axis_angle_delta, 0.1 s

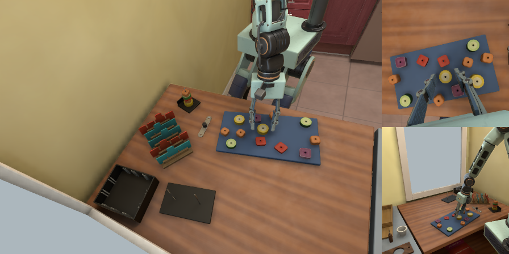R 376 203 56, 23 14 -96, 51 -86 0, 53. Base. Camera 794 404 689, -32 -51 -80, -67 72 -19

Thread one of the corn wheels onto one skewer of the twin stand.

position: -0.1 0.0 -1.1
base: 0.0 0.0 0.0
